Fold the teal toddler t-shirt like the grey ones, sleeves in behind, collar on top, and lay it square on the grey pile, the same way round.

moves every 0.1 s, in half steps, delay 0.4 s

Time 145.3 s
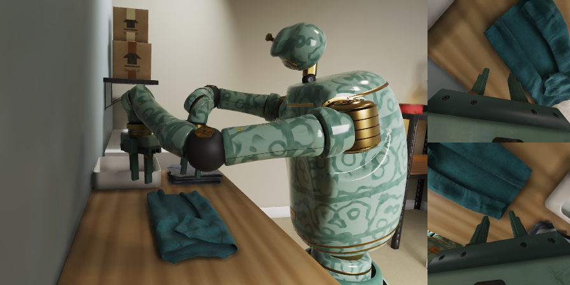C509 R485570490492599494419497558042e497510565 L453566467504600502579498439042e498533415

R507514498495538503500 L506516527503536499500
R507514498495536503500 L508516526503534499500
R507514498495536503500 L510516522502532501500
R505514497497536501500 L511516518502530501500
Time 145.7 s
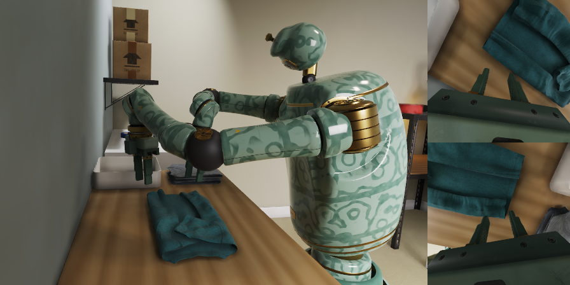C509 R487572490488599494438497578042e497513565 L453569473506600503560498420042e498534421

R503514497497534501500 L509518516503528499500
R503512499497524501500 L511518512503522499500
R503512499497514501500 L509518509500516500500
R503512499 L510516508500510500500
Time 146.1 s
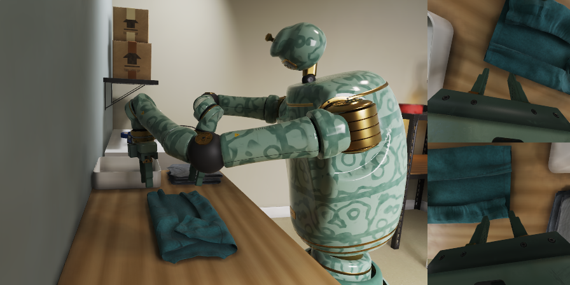C509 R489576490485599495461499592042e497517564 L455573478507600502539499408042e499538426

R503512499 L511512506
R503510499 L509512503
R503508499 L508510503
R500506500
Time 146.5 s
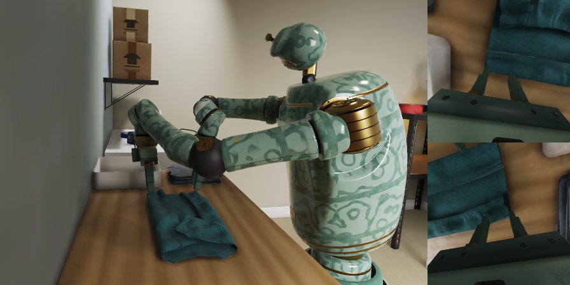C509 R489578489483598496476500597042e496519564 L457577481508600502524500403042e500541428

R500502500 L502500501
hold
hold
R503502499 L503502499
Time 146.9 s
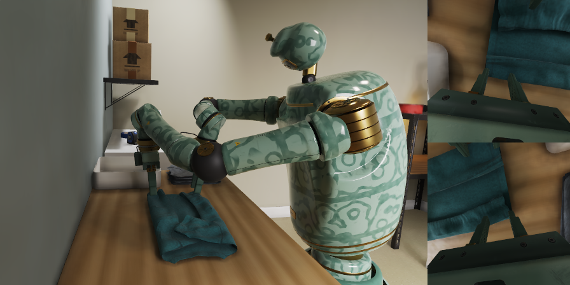C509 R489581489483598496476500597042e496521563 L458579481508600502524500403042e501542428

R503506499 L503508499
R501510496 L501512498
R501514496 L501514498
R501514496 L503516499
R501514496 L503516499
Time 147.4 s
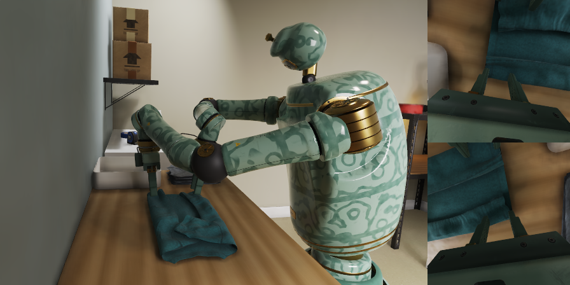C509 R489582489483598496476500597042e496521563 L459580481508600502524500403042e501543427

R501512496 L500512500
R503510497 L500510500
hold
L503506499
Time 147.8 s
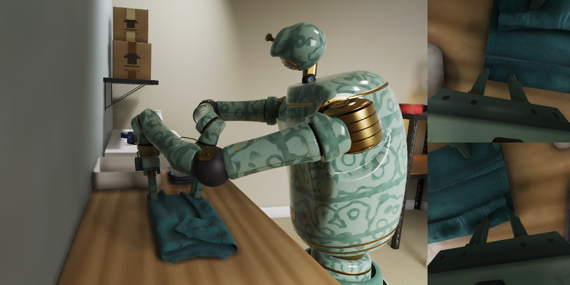C509 R489585488483598496476500597042e496523562 L459583481508600502524500403042e502545427

hold
hold
R500504500
R500508500
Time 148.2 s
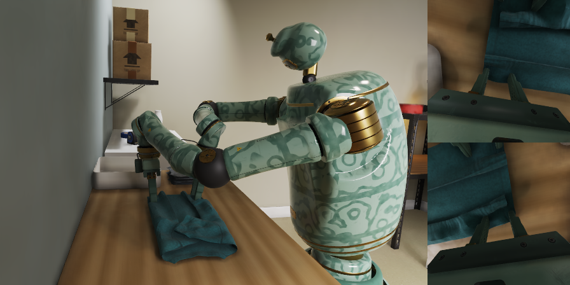C509 R489586488483598496476500597042e496524562 L459584481508600502524500403041e502546428

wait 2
L501506498
R501506498500500500494 L501506496500500500495
R501506496 L502506494
R502506494500500500495 L503504492498500499490
R503506492 L503504492
R503506492501500498494 L503506492498500499494
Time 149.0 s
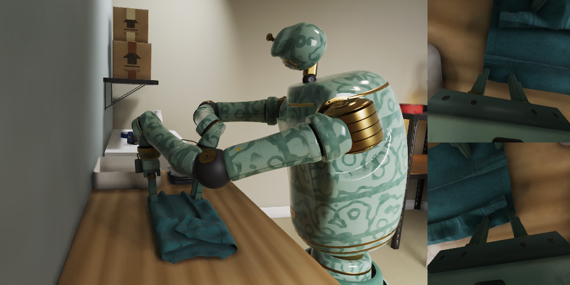C509 R489586488483598496476500597037e496524562 L459584481508600503524501403042e502546427

R503506492 L503506491
R502506494500500500495 L501504490499500497495
R502506494 L501504490
R502506494500500500495 L503506492500500500495
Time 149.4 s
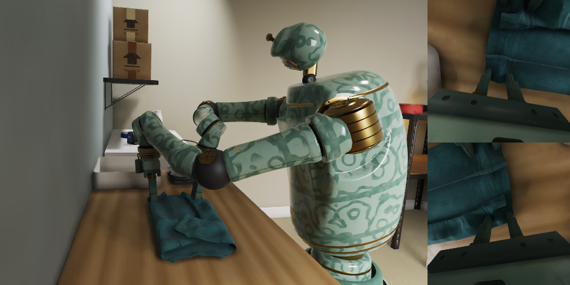C509 R490586487483598496476500597026e496524560 L459584480508600502524500403026e502546426

R503506492 L503506492
R503506492500500500494 L503506492498500499494
R503506492 L501506490
R502506494500500500497 L501506490498500499495
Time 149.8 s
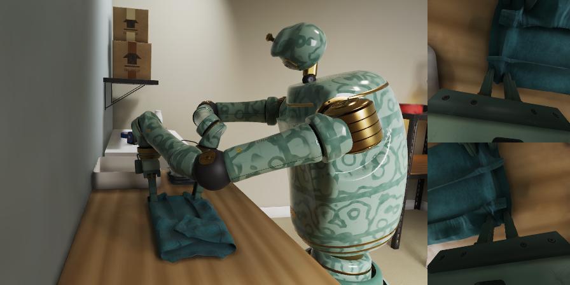C509 R490586485483598496476500597017e495524559 L459584479508600502523501403018e502547425

R502506494
L502504494
R501506496
hold
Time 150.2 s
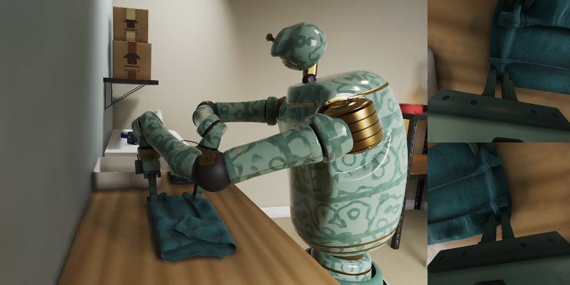C509 R490586484482598496476500597009e495524558 L459584477508600502523500403008e502547423

hold
hold
hold
hold
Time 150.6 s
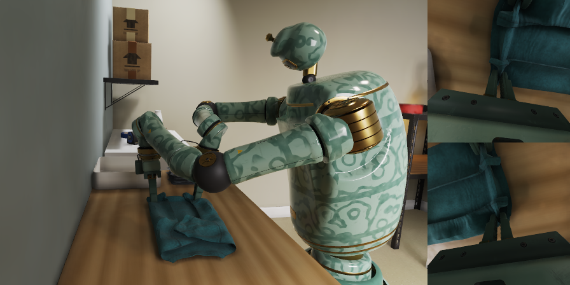C509 R490586484482598496476500597009e495524557 L460584477508600502523500403008e502547423

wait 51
R503498499 L501498496
R503490497 L502490494
R502480494502500501495 L503480492502500501500
R503474492 L503472492504500501500
R505470491504502501500 L503468491504498501500
R505468491504502499500 L503466491504498501500e492476474
R504464487506500500500 L504466487504500499500e493474470
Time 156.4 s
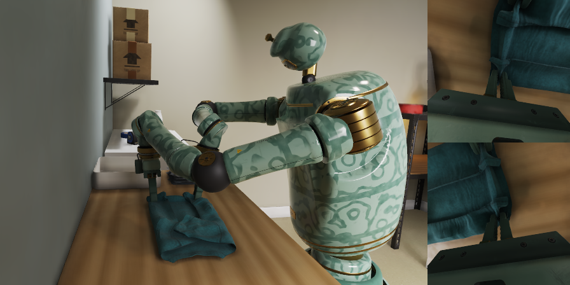C509 R491584483482598497476499597004e495522556 L460582476508600502523500403008e502546421

R505464485506500502500 L506464483506500500500
R506464481506502502500 L504464480
R506466481 L504464480504500501500
R507468479504500501500 L507468479504500501500
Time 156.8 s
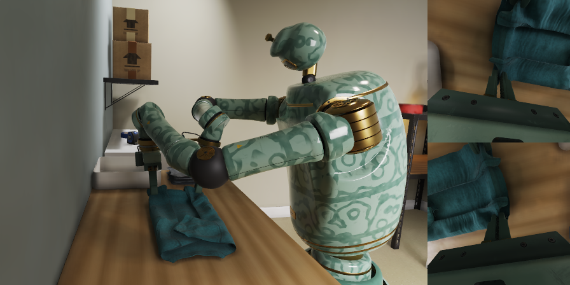C509 R491577481482598500477496597004e494517553 L460575474507600506524504403008e500541416

R508470477506500502500 L508470477506500502500
R510474476 L508474477506500502500
R508478477504500501500 L506478477
R506484481 L506482481503500499500
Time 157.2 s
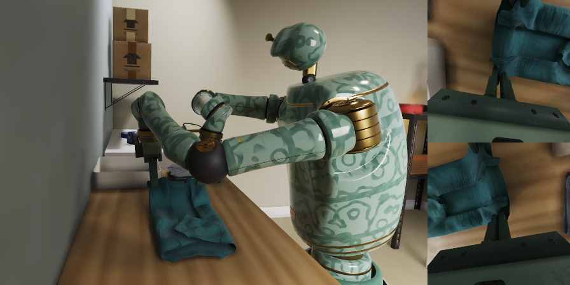C509 R492570477481598503477493597004e493512547 L461568470506599509524507403008e499538410

R505486485 L505486485
R503492491 L503492491
L501496496
hold
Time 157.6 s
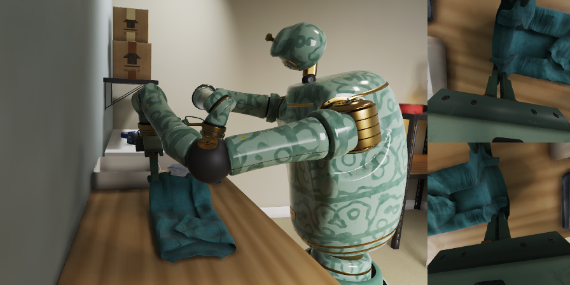C509 R493565472480598506477490597004e493508540 L462564465506599512524510403008e500535404

hold
hold
B499506500
R502498501 B496517500
R503498497 B494530500
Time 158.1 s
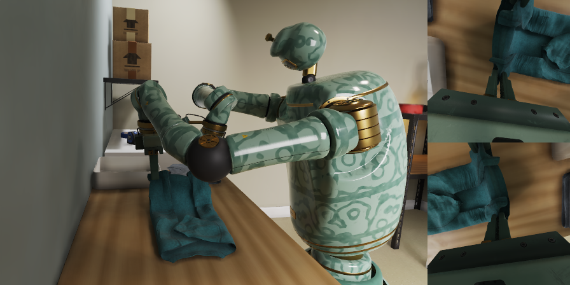C509 R493565471480598506478490597004e493507539 L463563464506599512524510404008e500535403

B491540500
B490547500
B489552500
B489554501
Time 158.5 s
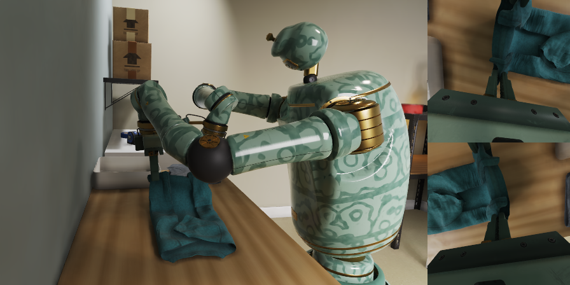C509 R495564465480598505477490597004e495507533 L464563458506599512524510403008e502535396

B489553501
B490548500
B491540500
B493530500
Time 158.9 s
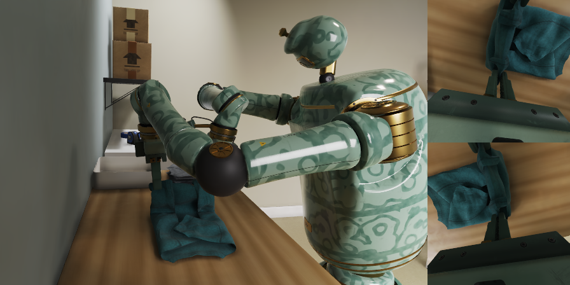C509 R500564444480598505477490597004e500507512 L469563437506599512524510404008e507535376

B496518500
hold
hold
hold
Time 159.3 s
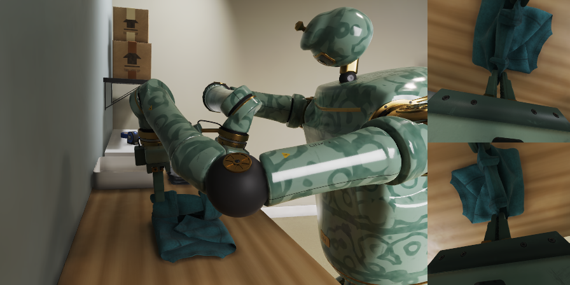C509 R505564426480598506477490597004e504507495 L474563419506599512524510404008e511535358

hold
hold
hold
hold
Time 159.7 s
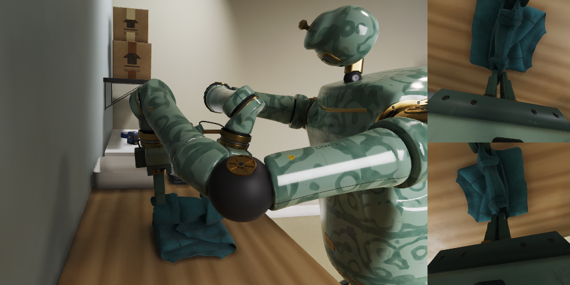C509 R505565425480598505477490597004e504507493 L474563418506599512524510404008e511535357

hold
R504502495502500501500 L504502495502500501500
R505506491504502501500 L505506491504500501500
R507512485508502503500 L507510485506500502500
R508516484509502503500 L508514484508500503500
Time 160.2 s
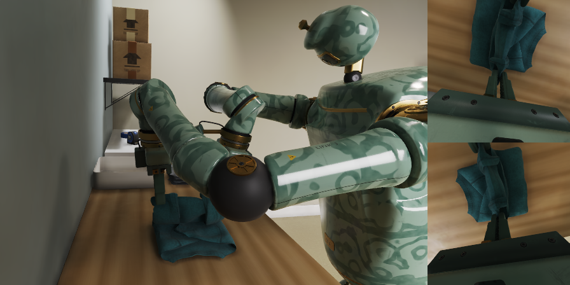C509 R505564425480598505477490597004e504507493 L474563418506599512524510404008e511535357

R508520482509502503500 L509520480509498503500
R509524480508502503500 L509524480510498501500
R509528480510502501500 L509526480512500502500
R508528482512502502500 L508528482511500504500
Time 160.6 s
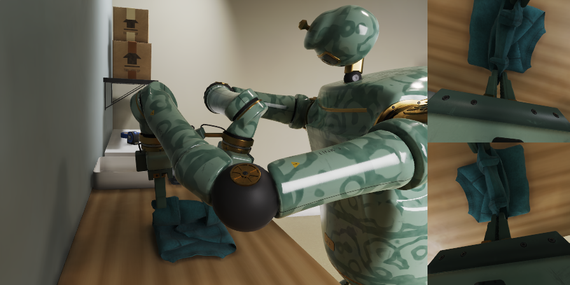C509 R506567423479597510478485597004e505507488 L475565416505599516524514404008e513539353

R508526484511502504500 L508528482511498504500
R508526484511502504500 L507528485509498503500
R507526485509502503500 L506526487509500503500
R506524487509502503500 L506524489510500501500
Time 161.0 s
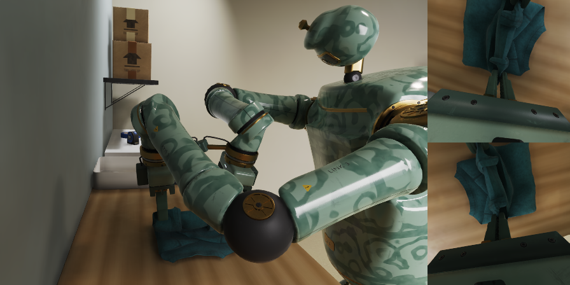C509 R507573419478596518480478595004e506508479 L476571411503597524525523406008e518547348

R505518491508502503500 L505520491510500501500
R506516494508502503500 L505516491508498503500
R506512496508500503500 L506512494506498502500
R505508497506500502500 L505508497506500502500
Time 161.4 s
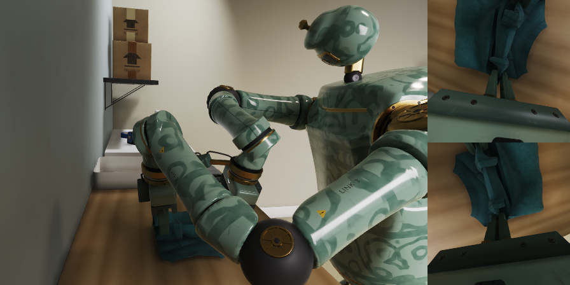C509 R508578415476594525482470594004e508510470 L477576408501595531525530408008e523555344

hold
hold
hold
hold
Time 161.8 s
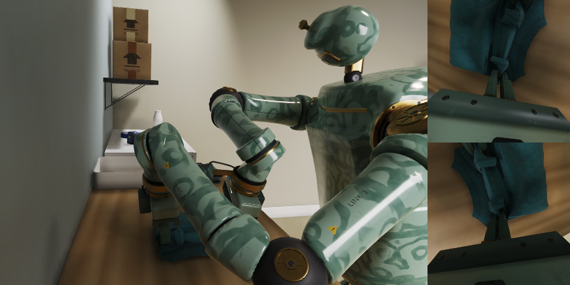C509 R509581414475592530483465592004e509511466 L478579407500593536525535410008e527559343

hold
R500500500500500500518 L502498501498500499514
R498498499492498497500 L501498503492500497500
R498496499485498495531 L501496503486500497521e482482511
R496492505478496495500 L500492506478502495500
R497492509475496494514 L499492508475504494514
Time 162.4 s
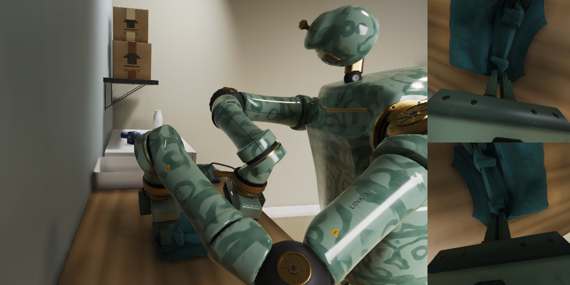C509 R509581414475592530483465592009e509511466 L478579407500593536525535410019e527559343

R496494513471494492500 L498494512471504492500
R497498516469494492500 L497496516469502492500
R496500518469494492500 L496498518469502492500
R496502518473496493500 L496502518471502492500
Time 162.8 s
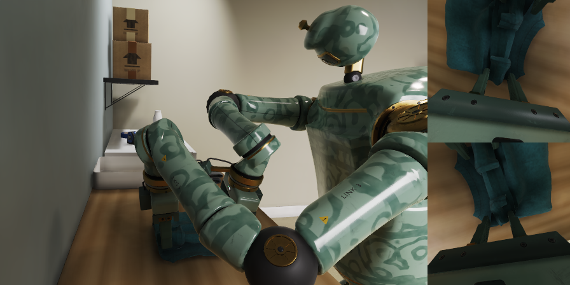C509 R508580415478596517480479596054e506514475 L478578408504597523524522405054e522553346

R496504513477496494500 L498504512477504494500
R499504504480496496500 L501504504480502496500
R503504491487498496500 L503502491486502497500
R506502481492500497500 L506500481e497482489
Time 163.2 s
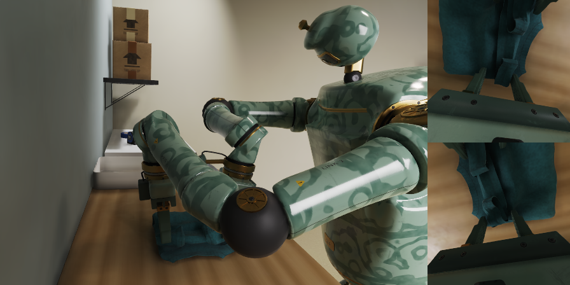C509 R507580418483598495475501597054e504520492 L477579412509600501524499403054e514542354

R508502475 L508500475498500499500
R509498472 L509500473
R509498472 L509500473
R509498472 L508498471
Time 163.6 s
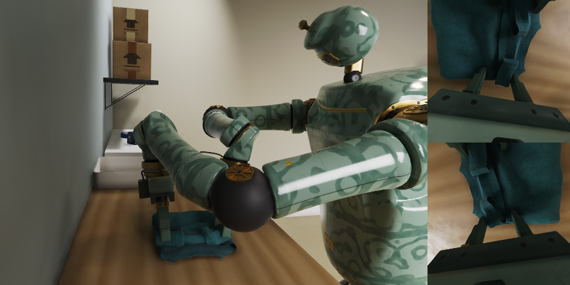C509 R508581417486598484474512596054e504525497 L478579410511599490522488403054e512538356

R509500473 L508498471
R509500473 L509498472
R507500473 L509500472
R509498472 L509500473
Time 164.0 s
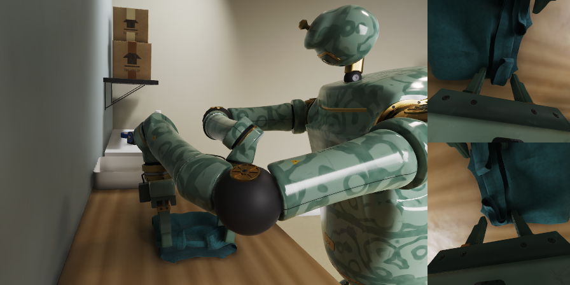C509 R509581411486598484474512596054e504525491 L479579405512599490522488403054e514537351

R509498472 L507498473
R509498473 L507498473
R509498473 L509498473
R509500473 L509498473
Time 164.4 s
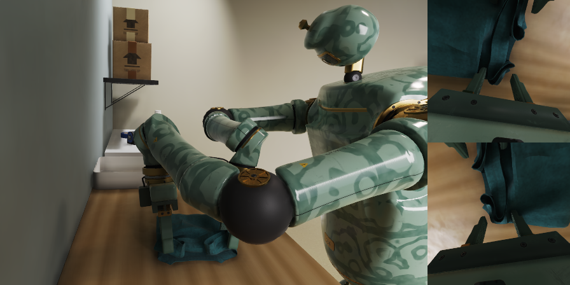C509 R511581406486598484474512596054e505525485 L480580399512599490522488403054e516537345

R508500475 L508498475
R508498477 L506498477
R507496479 L506498481
R506492481 L506494481
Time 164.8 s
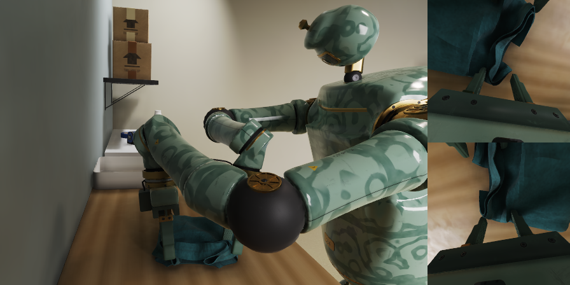C509 R512581400486598484474512596054e506525479 L482579393512599490522488403054e518537340

R505484485 L506484483e504478482
R504474487 L503472486
R504458493 L503456492
R503444499 L503444499
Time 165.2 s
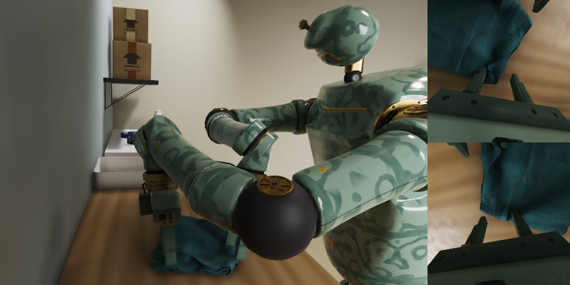C509 R513581396486598484474512596054e507525475 L483579389512599490522488403054e520537336

R499438510500498500500 L499438510
R496444518e495472515 L496442518e486440510
R497464514 L497462514e491456508
Le497480503
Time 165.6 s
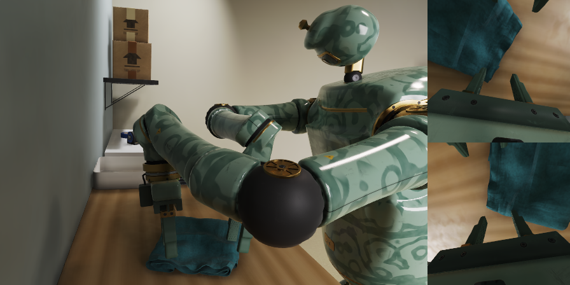C509 R514573394485598484474512596054e507520473 L483571387512599490522488403054e519529334

R502498501 L500498500
hold
R501500503500502500492 L501498503499500502492
R502498507498502499500 L501498511497502501500
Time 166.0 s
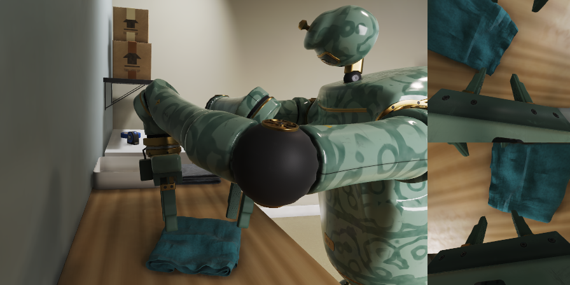C509 R513565396486598484473512596054e506516475 L483563389512599490522488403054e517520335

R501496515496504499500 L500498519498504499500
R501496523496508499500 L499498529496506499500
R504498527496508499500 L499498534494508500500
R504498531494510498500 L499498540494510500500
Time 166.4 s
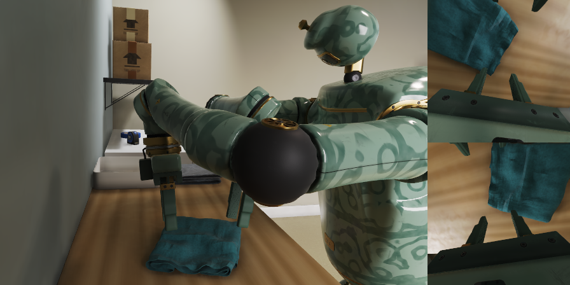C509 R513565397486598483474512596046e506516476 L483563390511599489522487403046e517520336

R503500535492510499500 L500498544494510498500
R502500539492512499500 L498498550494510498500
R503502541492512497500 L499502552492512499500e482480555
R503504543492514497500 L501504555492512499500
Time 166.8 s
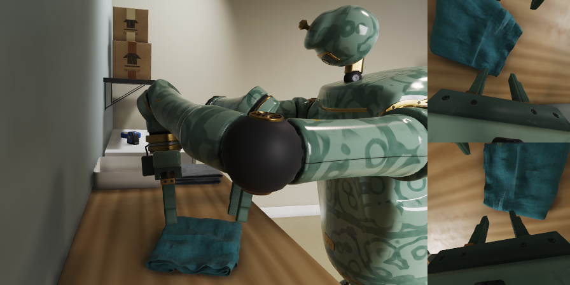C509 R514565402486597481480516597046e505518482 L482563397511598485516483403046e514518343

R502508545492514497500 L500504557492512499500
R503510543492514497500 L500508557492514499500
R503510543492512497500 L501510555492514499500
R503514541492512497500 L501512553492512499500
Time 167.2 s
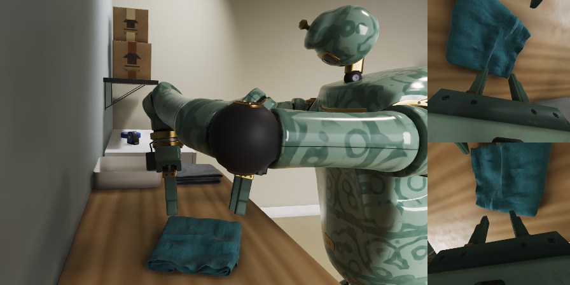C509 R514565410485596476489522597046e504521492 L482563407511597479508478403046e510515354

R502516539492514497500 L502514551494512500500
R501520534492512497500 L501518547494512500500
R501520528492512499500 L501520542494510500500
R503520524494510498500 L501520536494510500500
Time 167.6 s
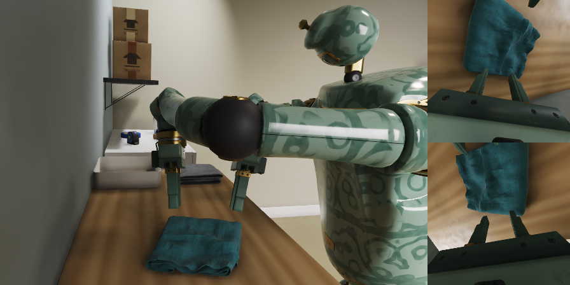C509 R515568419484595472498528596046e505526503 L482566419509595472499472404046e508515368

R503520518496508499500 L503522528496508501500
R501520511498504499500 L503522518498506499500
R500518506 L503520511
R501510503500502500500 L501512504500500500500
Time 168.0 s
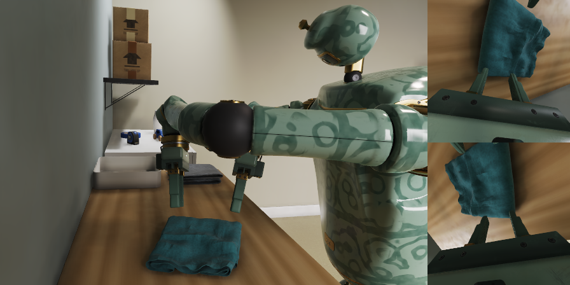C509 R515572426483593468507533594046e507531512 L482570428507594466492467406046e508517380

hold
hold
hold
R501504498 L504504501502502501500
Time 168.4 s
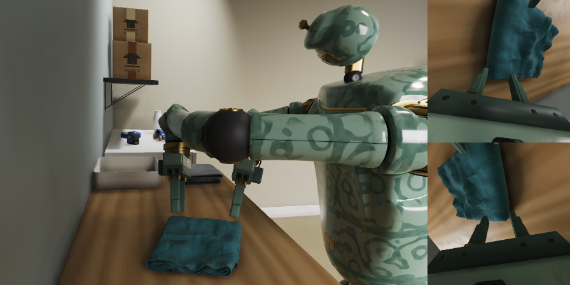C509 R515576427482593468510534593046e508534515 L483574431507593465489466407046e508521383

R501512496504502499500 L506510502504504499500
R503518497509504499500 L506518500509502499500
R503522499513502500500 L505524497513500500500
R504526499515500499500 L505526497513500498500
R503524499513500498500 L504524499513500498500
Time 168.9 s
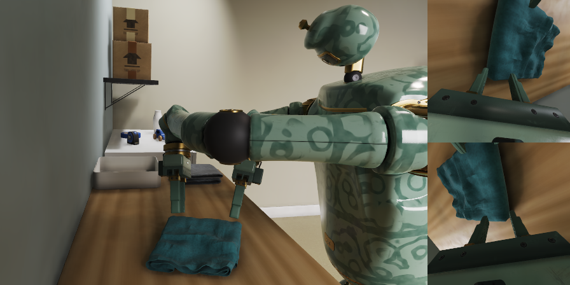C509 R515576427482593468510534594046e508534514 L483575431506594466488467406046e508522382

R503522499511500499500 L503522499511500499500
R503518499506500500500 L502520501506500500500
R502514501 L502514501
R500510500 L502510501
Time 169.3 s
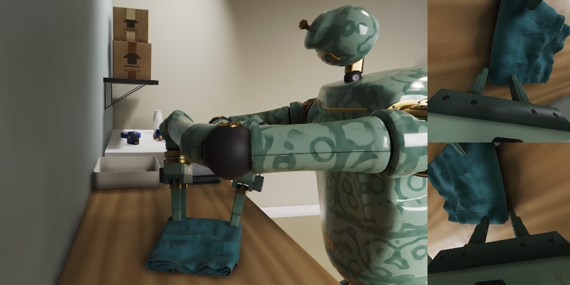C509 R516582427483596477511525596046e507534508 L484580431508596474487475404046e508528377

hold
hold
hold
hold
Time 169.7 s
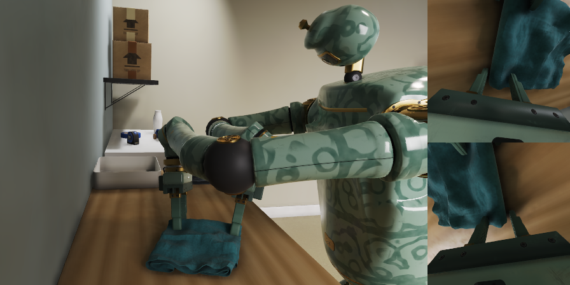C509 R516585427483597481512521597046e507535507 L484583431508597478487479403046e509532376

hold
hold
hold
L501502498500500500500
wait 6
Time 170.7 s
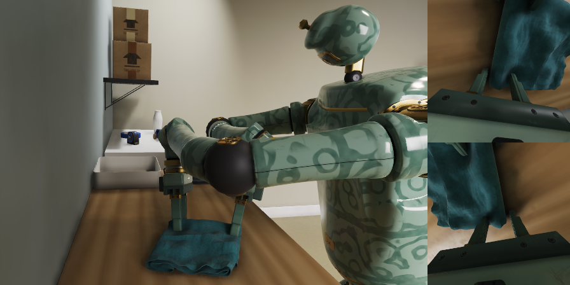C509 R516585427483597481512521597046e507535507 L484584431508597478487479403046e509532376

hold
R501502498500500500495 L501500496500500500495
R499502496498500499500 L500500494498500499500
R501500492496500501495 L500500494496500501490
R501500492493500502500 L500500494493500502500
R500500494491500501495 L501500492491500501485
R500500494491500501500 L501500492492500499500
R500500494493500502494 L500498494494500500494
R501500492491500501500 L500498494491500501500
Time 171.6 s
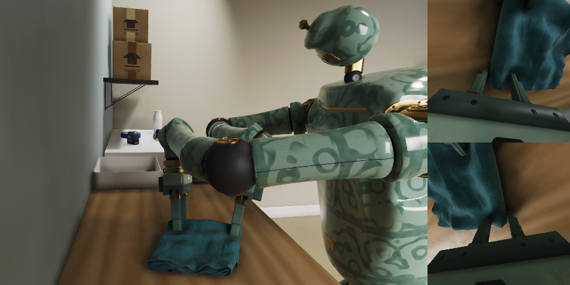C509 R516585426483596480512523597035e507535507 L484583430507597477487478403046e509531376

R500498494491500501495 L500498494491500501495
R500498494489500501500 L500498494491500501500
R500498494491500501495 L500498494491500501495
R500498494491500501500 L500498494489500501500
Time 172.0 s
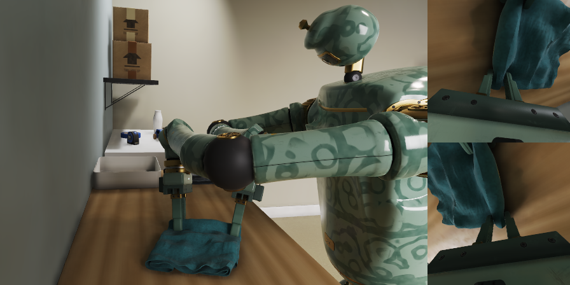C509 R515585424482595474511528595026e508538509 L484583428507596471488472405025e509529377

R499498496491500501494 L500498494491500501494
R501500496494500500500 L499498496
R501500496 L501500496497500501500
hold
